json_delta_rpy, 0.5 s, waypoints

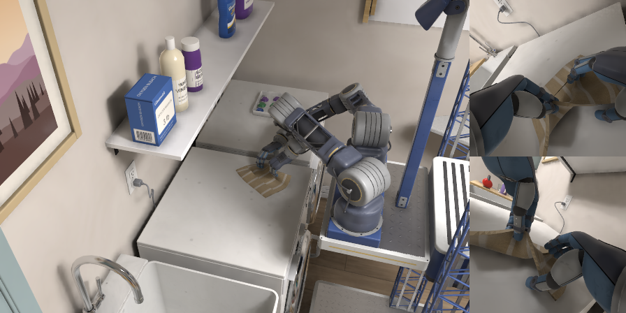R 584 -303 28, -2 63 -78, 68 58 45, 60, tips 13 3 104, 18 75 106, 3 76 105, -11 76 102. L 550 -254 51, 18 -18 -97, -69 -72 1, 0, tips 11 -35 105, 19 -42 105, 2 -39 106, -11 -38 102. Camera 259 1223 1377, 23 -73 -64, -96 -29 -1

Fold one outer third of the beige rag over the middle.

{"right": {"position": {"x": 11.6, "y": 15.9, "z": -0.2}, "rotation": {"roll": 0.0, "pitch": 0.0, "yaw": 0.1}, "grip": 0.71, "thumb": {"thumb_x": 0.1, "thumb_y": 4.1, "thumb_z": 0.5}, "index": {"index_x": 0.0, "index_y": 0.2, "index_z": 0.0}, "middle": {"middle_x": 0.0, "middle_y": 0.2, "middle_z": 0.0}, "ring": {"ring_x": 0.0, "ring_y": -3.0, "ring_z": 0.0}}, "left": {"position": {"x": 0.5, "y": 1.6, "z": -0.2}, "rotation": {"roll": -2.2, "pitch": 1.3, "yaw": -0.5}, "thumb": {"thumb_x": 3.6, "thumb_y": -21.4, "thumb_z": -9.9}, "index": {"index_x": -3.1, "index_y": 13.3, "index_z": -5.9}, "middle": {"middle_x": 1.7, "middle_y": 5.8, "middle_z": -4.2}, "ring": {"ring_x": 0.1, "ring_y": -0.2, "ring_z": -0.1}}}
